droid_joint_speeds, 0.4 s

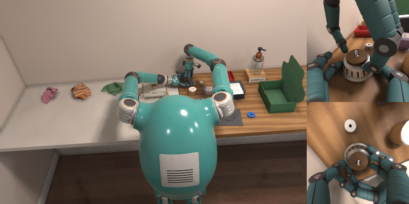R joints 108 35 -85 46 99 -85 -121, 650 -136 41, -1 -1 -100, -90 44 0, 57, tips 0 -38 146, 12 37 147, -12 37 146. L joints 104 26 -114 55 -134 -32 -45, 645 -130 19, 24 -92 -31, -97 -21 -14, 78, tips 0 41 146, 12 -69 147, -12 -40 147. Torso joints 433. Base. Camera -953 37 1216, 76 5 -65, 0 -100 -8

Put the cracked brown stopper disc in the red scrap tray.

[0.00, 0.00, 0.00, 0.00, 0.00, 0.00, 0.00, 0.65, 0.000, 0.021, 0.000, 0.000, -0.019, 0.000, 0.000, -0.019, 0.000, 0.00, 0.00, 0.00, 0.00, 0.00, 0.00, 0.00, 0.50, 0.000, 0.000, 0.000, 0.000, 0.000, 0.000, 0.000, 0.000, 0.000, 0.000, 0.000, 0.000, 0.000]
